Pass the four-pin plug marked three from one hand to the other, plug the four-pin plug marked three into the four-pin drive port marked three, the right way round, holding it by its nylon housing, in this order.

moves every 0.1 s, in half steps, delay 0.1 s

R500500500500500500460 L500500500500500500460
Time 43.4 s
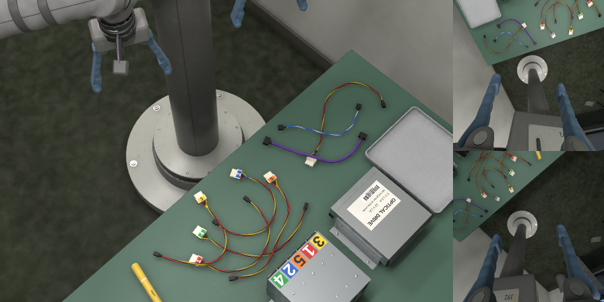C563 R450777435500600500404500471124e369733433 L517775471500600500404500471124e595730494

R496500500502504501460 L495506493500500500460
R491502500505508503460 L489518481500498500460
R485504499511514505460 L476534463
R477506497515522510460 L464552446500496500500
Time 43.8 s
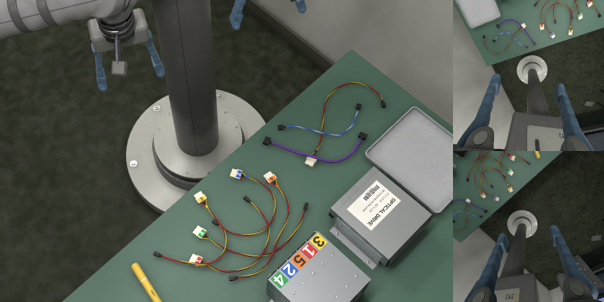C563 R449777435499600502403500474084e369733433 L516777469500600500404500470115e594731492

R471508499521528513460 L454566430500494500460
R466510501526534515460 L447580418500494500460
R466510501528538516460 L442588411500492500460
R466510501529540517481 L439592407497492501460
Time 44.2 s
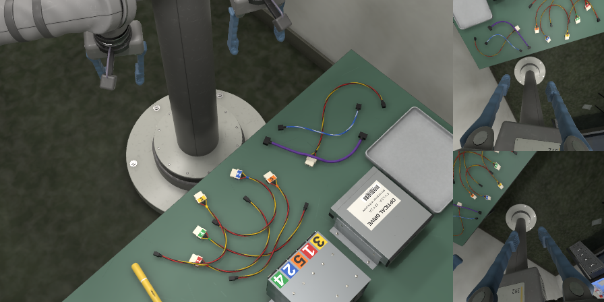C563 R444779435493599515401495490031e368734433 L509788457500600501405501468083e587736482

R470510501529540517500 L440596405497492501460
R473510500529540517500 L440596405497492501468
R477510502529540517500 L439598407497492501500e437562439
R479508501529540519500 L441600408497492501500
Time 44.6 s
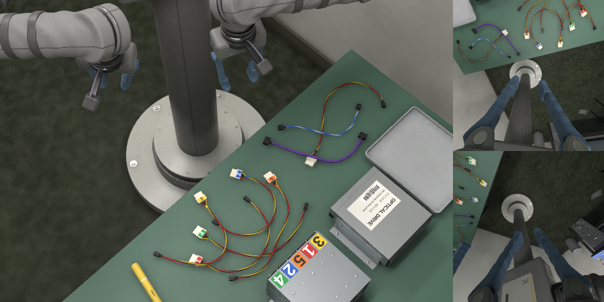C563 R440780435490594532402486510026e367736433 L500802443500600501407501463035e577744471

R482508500529540519500 L442602410497490501500
R487508498529540519500 L444604411497490501500
R490510497529540517500 L443606413497488501500
R493508496528540516500 L445608414497488501500
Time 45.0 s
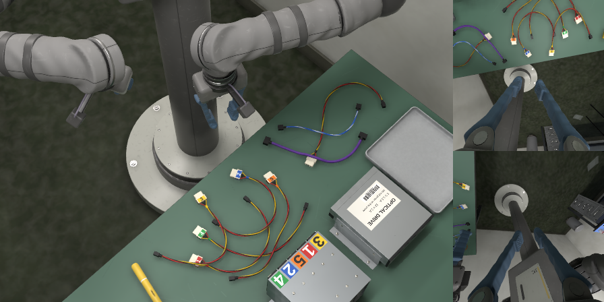C563 R437781435489587548408473527026e367739432 L491818429500600501409501459031e566753464

R496508494528540516500 L447612418497488501500e428574466
R499508493529540517500 L450614421497488501500e427578472
R503508490529540517500 L454616430497486501500
R505510489529540517500 L460614437497486501500
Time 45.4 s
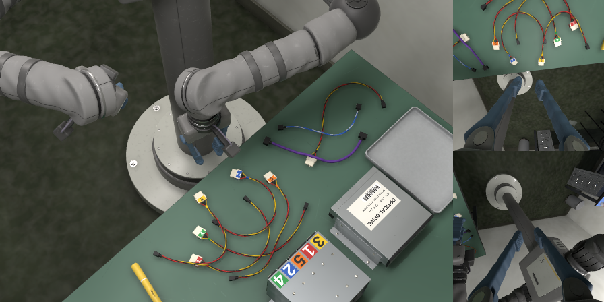C563 R437783434494577563418460541026e367743431 L483835417500600502412501453031e555764458

R507508486528538516500 L469608451496486500500
R510508485528536516500 L477598462497486501500
R511506483524534514500 L486582475497488501500
R510508485521530513500 L492564485497490501500
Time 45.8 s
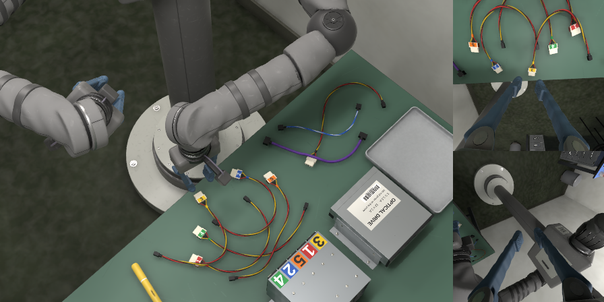C563 R438784431501567574431447549026e368747430 L479851410500600501416501446031e546774457

R509506487517524511500 L495544493
R507504490513518509500
R506502492509512504500
hold
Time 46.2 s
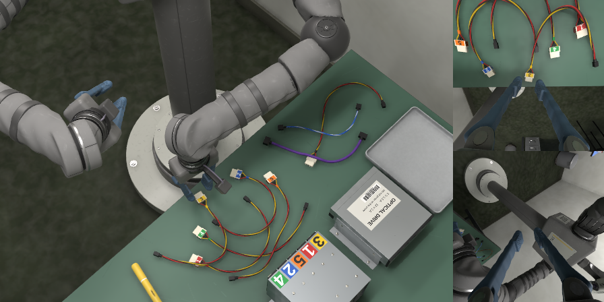C563 R440785430507561579440439552026e369750429 L478856410500600500417500444031e545777457

hold
hold
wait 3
L501508498500498500500
L501518498
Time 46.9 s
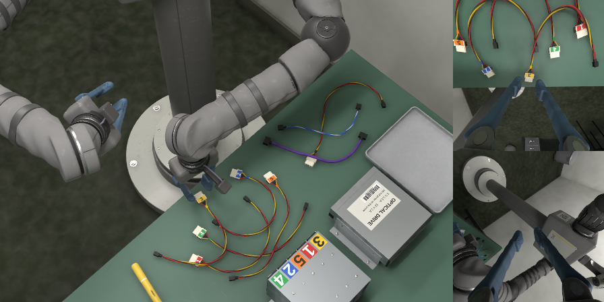C563 R440785429508560579440439552026e369750429 L478856410500600500417500444031e545777457

L502528496
L501534498
L501534498e493528505
L501532498
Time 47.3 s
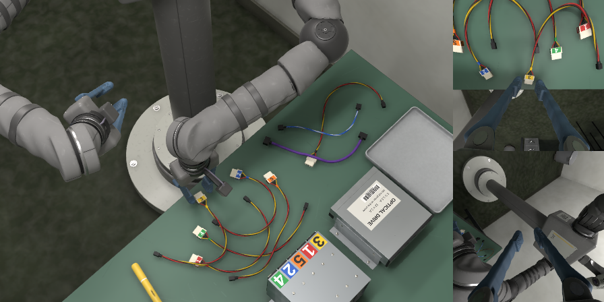C563 R440785429508560579440439552026e369750429 L478861409500600500418500443031e544780458

L500522500
hold
hold
hold
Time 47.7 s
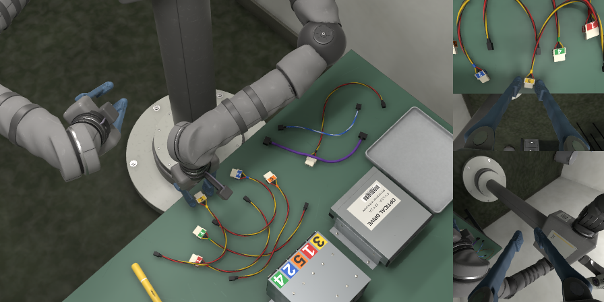C563 R440785429508560579440439552026e369750429 L478863409500600500418500443031e544782458

L498504499500500500490
L498504499500500500490
L498504499500500500490
hold
L500504500500500500491
hold
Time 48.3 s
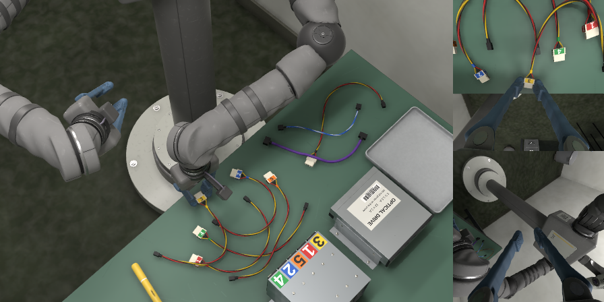C563 R440785429508560579440439552026e369750429 L478863409500600500418500443023e544782458

hold
hold
R503500499501502503500 L500498500
R511502496504508504500 L500486500
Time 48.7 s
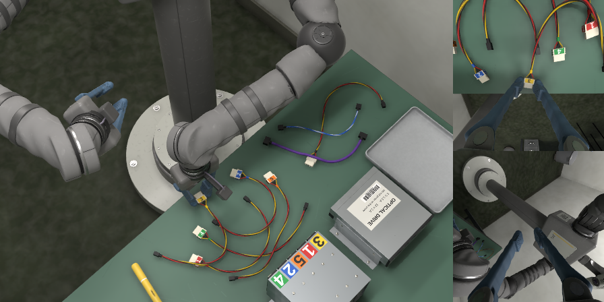C563 R440785429508560579440439552026e369750429 L478863409500600500418500443022e544782458

R521504495510514507500 L503470504500504500500
R533506492516522508500 L507448508498508499500
R544508488521528511500 L513430515494518499500
R553508484524532514500 L520412523492526498500
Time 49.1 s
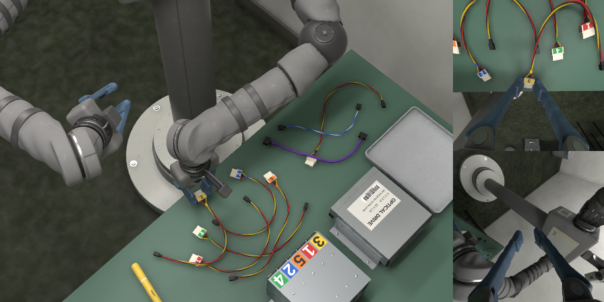C563 R443785429512557582447434553026e371754428 L479858410500600499416500445022e546778458

R560508479526536515500 L527396531490534497500
R564508476528538516500 L530382538488540496500e566420511
R565510472528540516500 L533374541487544498500
R567510469528540516500 L537370543487548498500
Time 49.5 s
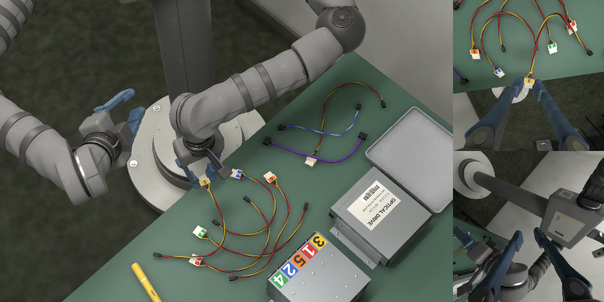C563 R452786425523547585463423552026e376760425 L482843414500600493408497461022e556767459

R567510464528540516500 L538370544487548496500
R569510461529538514500 L537368543487548496500
R568510458529540514500 L536372545487548496500
R568510454528540516500 L536376545487548496500e560420541
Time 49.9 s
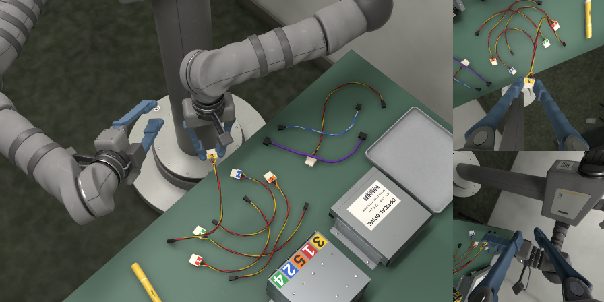C563 R464788419539535585482412545026e381767424 L489820421499599483401497489022e567752464

R568512454528538516500 L534388544487548496500
R567512455526536515500 L531402540488546496500
R565512463522534513500 L528420534490540497500
R564514476519530512500 L522438527492532498500
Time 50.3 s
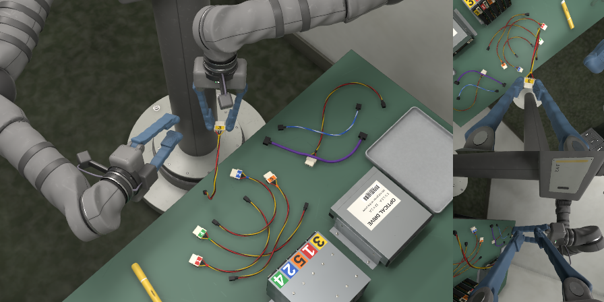C563 R473790413551528582496406535026e385772423 L493806427496597478401499511022e575742470

R564514494516526508500 L516456521494522499500
R566520515513520506500
R565520535509514504500
R561520548
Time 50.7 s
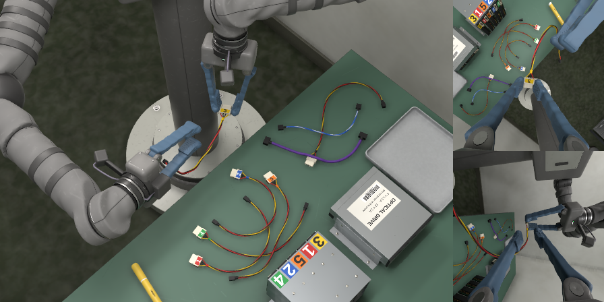C563 R483792413560524577504404527026e387777423 L496799430494597475403500523022e579739474

R553518551
R540514545
R528510534
hold
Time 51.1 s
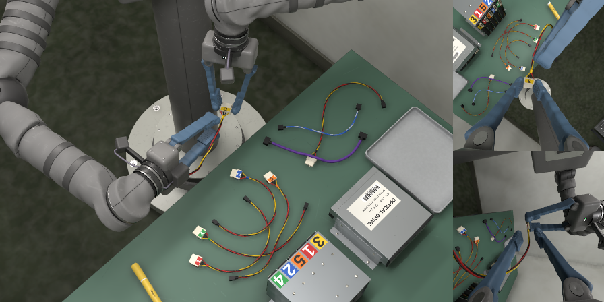C563 R491795420561524576506404526026e387780424 L496799431494597475403500523022e579739474

hold
hold
hold
hold
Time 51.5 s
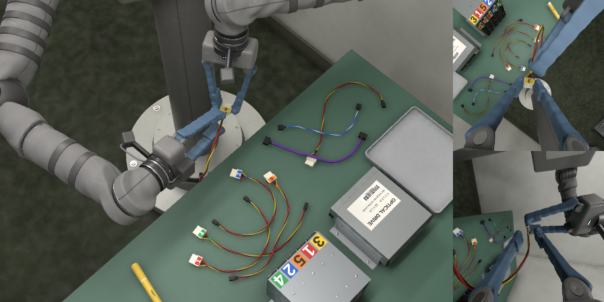C563 R492795422561524575506403526026e387781424 L496799431494597475403500523022e579739474

hold
hold
hold
hold
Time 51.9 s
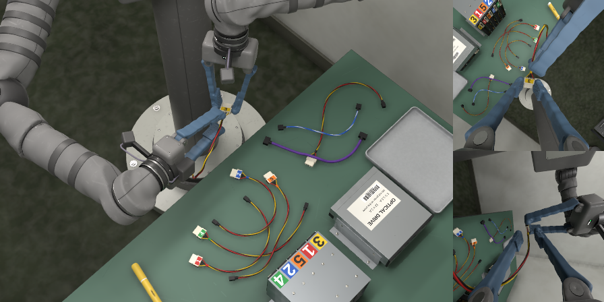C563 R492795422561524575506403526026e386781424 L496799431494597475403500523022e579739474

hold
hold
hold
hold
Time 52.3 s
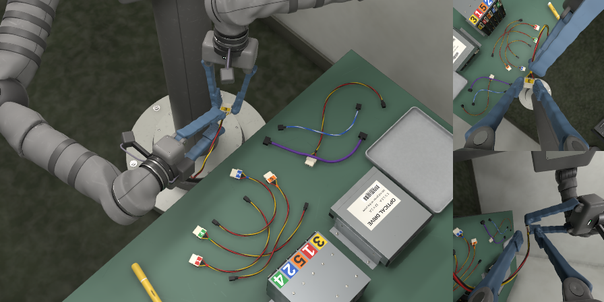C563 R492795422561524575506403526026e386781424 L496799431494597475403500523022e579739474

hold
hold
hold
hold
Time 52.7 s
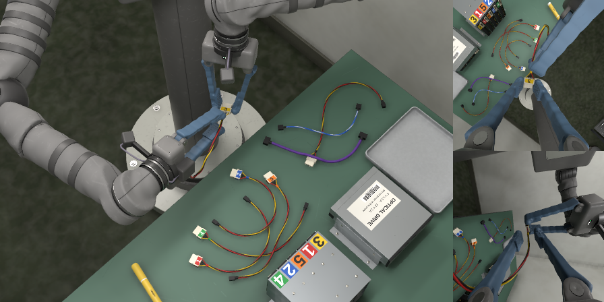C563 R492795422561524575506403526026e386781424 L496799431494597475403500523022e579739474

hold
R504502504502500501496
R508506511
R513508518
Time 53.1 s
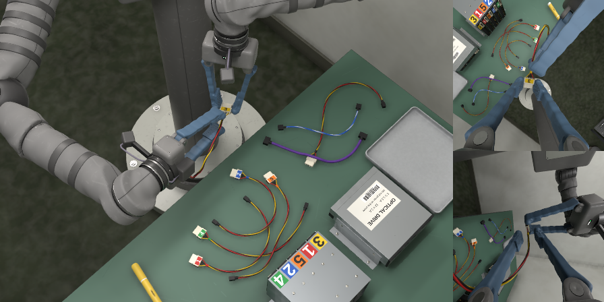C563 R492796422561523575506403525025e387781424 L496799431494597475403500523022e579739474

R518510522502500501500
R518510522
R518510522
R515508519
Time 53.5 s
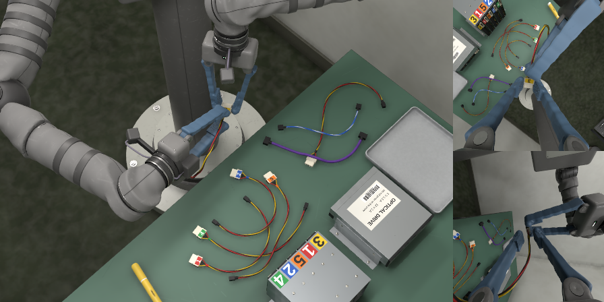C563 R495797425561523576507403524022e387783425 L496799431494597475403500523022e579739474

R511504514
R507502508
hold
hold
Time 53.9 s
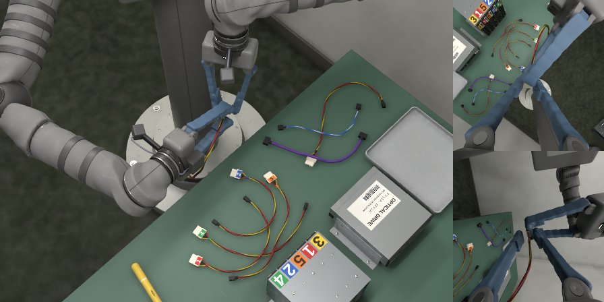C563 R496798427561523576507403524022e387784425 L496799431494597475403500523022e579739474

R502500501501500498478
hold
R500500500
hold
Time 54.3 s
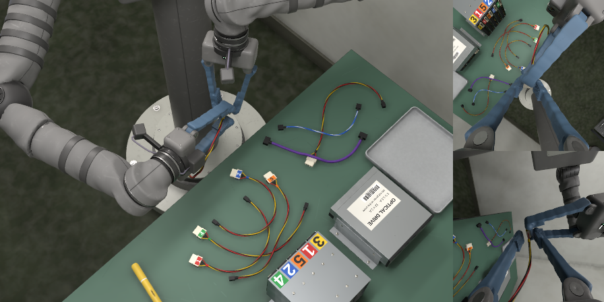C563 R497798427561523576506403524019e388784425 L496799431494597475403500523022e579739474

hold
hold
hold
hold
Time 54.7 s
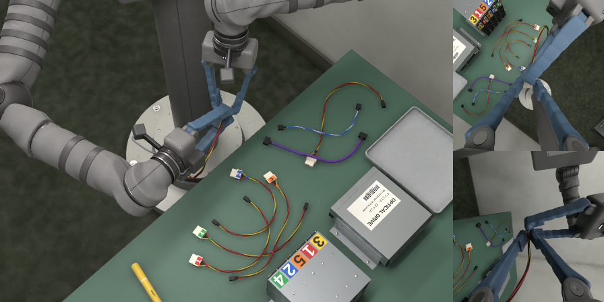C563 R497798427561522576506403524006e387784425 L496799430494597475403500523022e579739474

hold
L500500500500500500519
hold
hold
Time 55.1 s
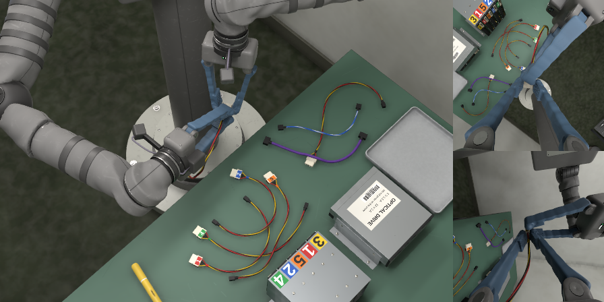C563 R497798427561522576506403524006e387784425 L496799430494597475403500523023e579739474

hold
hold
hold
L505496507
L514490521
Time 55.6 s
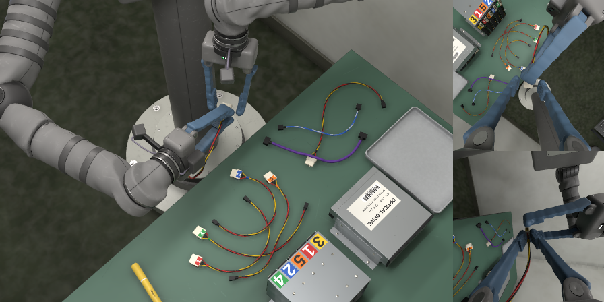C563 R496798427561522576506403524006e387784425 L496799430494597475403500523042e579739474

L531486531498494504500
L547486535493484510500
L561490530489474517500
L571494524487466522500
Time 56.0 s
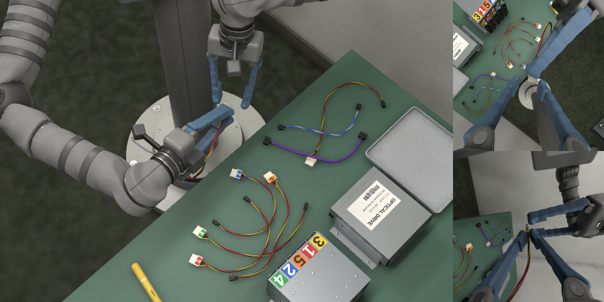C563 R496798427561522576506403524006e387784425 L500797435492596473402498519042e586739480

R503500499502502501500 L576498518486460524500
R508500497508506502500 L580502511485458526500
R517500493514512503500 L582504505485458526500
R528500489521520504500 L587506501485458526500
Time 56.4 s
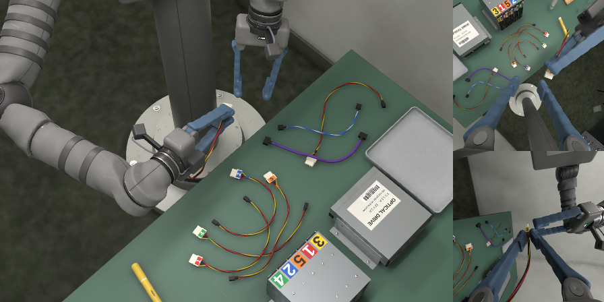C563 R497798427562521575507403522006e387785425 L512796437487592463401486499042e600746493

R534500486527526504500 L592506499485458526500
R540498482531532505500 L597508497485458526500
R542498479536534505500 L606510495485458526500
R544498475538536505500 L614514492484460523500
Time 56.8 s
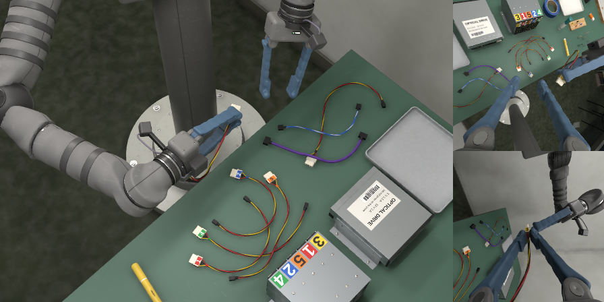C563 R502798425571513569511401507006e386790427 L526797437484586452407471480042e610754511

R543498472540538505500 L623516488485462521500
R542500470540538505500 L632518486486466520500
R541500467540538505500 L636518483488470519500
R540500464540538505500 L636520483490476515500
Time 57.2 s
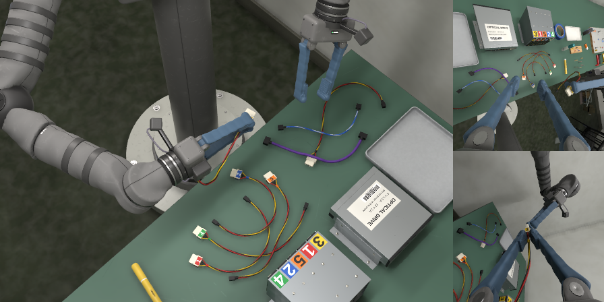C563 R509797421583502555513402484006e384796430 L544800435484580443416458465042e616760531

R540500464539538506500 L627520483492482512500
R537500462539538506500 L615518486495486506500
R534500463538538505500 L594514487
R533502461538538505500 L574512490
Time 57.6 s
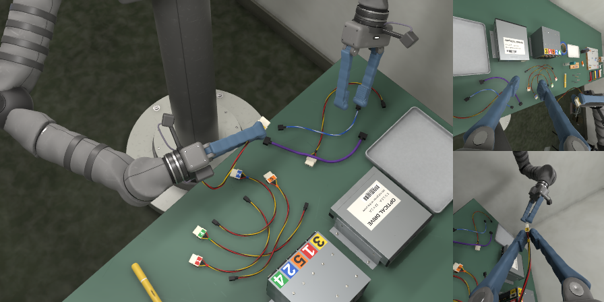C563 R515797415592496538511408462006e382800433 L564803433485577438423451459042e617762545

R531502460538538505500 L551508492499498502500
R530502459539538506500
R527502460540538505500
R525502459540538505500
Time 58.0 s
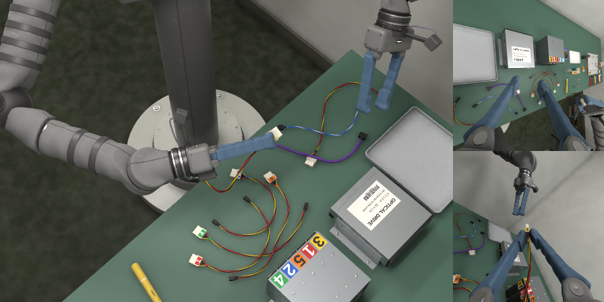C563 R521798409599493515504420441006e381802434 L572804432485577438424450458042e617762548

R524502461538538505500
R522502460538538505500
R520502461538538505500
R518502460539538506500
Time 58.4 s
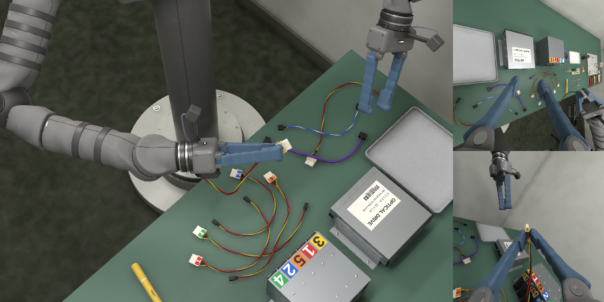C563 R524798402600495494492433426006e380801434 L572804432485577438424450458042e617762548

R515504461539538506500 L500500500
R514504462539538506500
R512504463539538506500
R511504465538536505500
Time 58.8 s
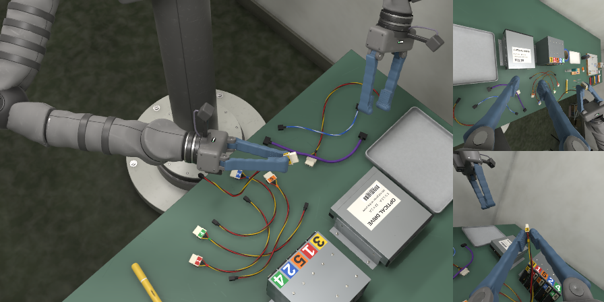C563 R526798397597500477480448417006e382795431 L572804432485577438424450458042e617762548

R509506464537536507500
R507508468538536508500
R505510469538538508500
R504514473538538508500e539472479
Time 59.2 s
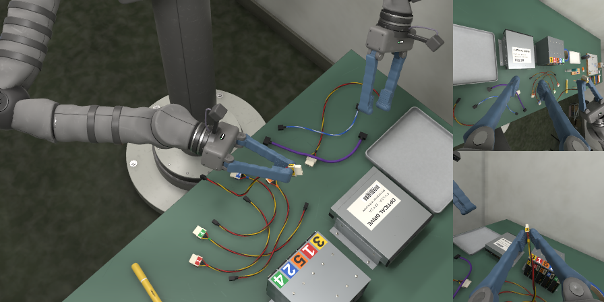C563 R528799392591509459465464413006e386790427 L572804432485577438424451458042e617762548

R502522474538538508500e545482482
R501532476539538506500e547492486
R501546480539538506500e551508492
R500560482539538506500
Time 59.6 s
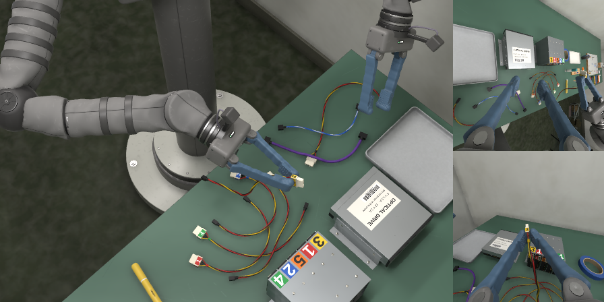C563 R528802388581522446449481416006e393788425 L572804432485577438424451458042e617762548

R499580484537536507500
R498600486535534506500
R496618489529528505500e543556517
R496630494522522504500e533560523
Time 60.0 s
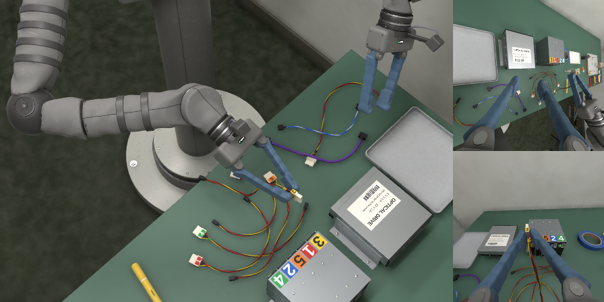C563 R528817385568538437433496426006e401795426 L572804432485577438424451458042e617762548

R499630493514514503500e523558525
R506620492e521556526
R512602486e522546522
R519582480e526534515
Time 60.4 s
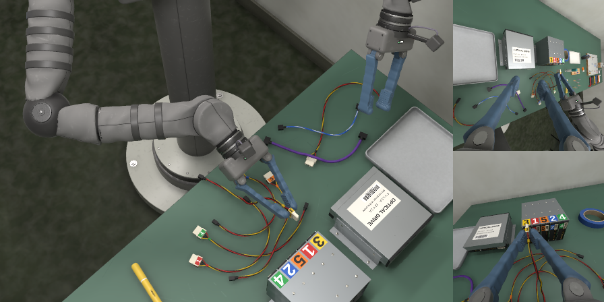C563 R529834384563542435429499430006e404803430 L572804432485577438424450458042e617762548

R522558478e530520508
R524534474
R521514479
hold
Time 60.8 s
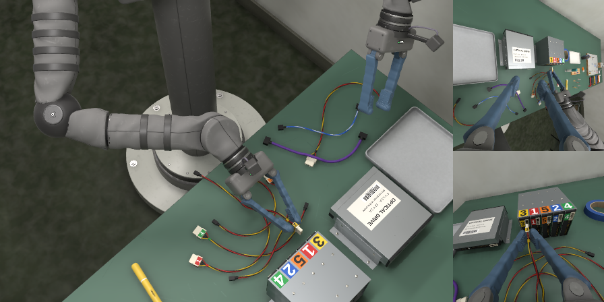C563 R532843381563542435429500430006e409806431 L572804432485577438424451458042e617762548

hold
hold
hold
hold
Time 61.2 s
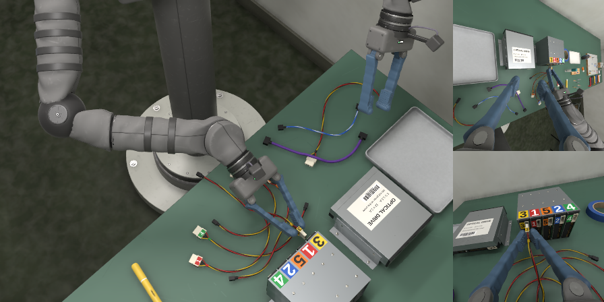C563 R533843379563543435429500430006e409805431 L572804432485577438424450458042e617762548

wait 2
R503502499
R504504497503500499500
R507504495
R505502494
R505500494
R505500494
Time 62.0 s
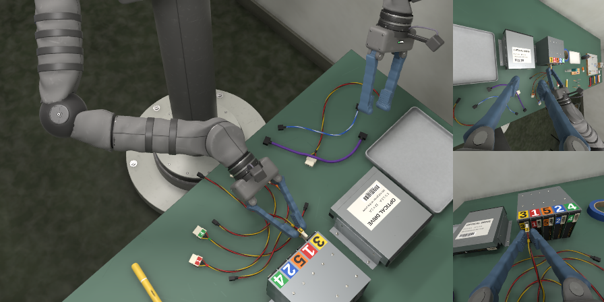C563 R534843379564543436429501430006e410805431 L572804432485577438424450458042e617762548

R505500494
R505500494
hold
hold
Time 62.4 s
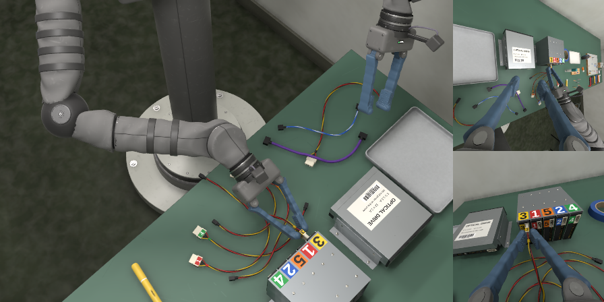C563 R535844378564543436429501430006e411805431 L572804432485577438424450458042e617762548

hold
R503498495
R505498494
R507498490
R509498487
R512500486496500498500
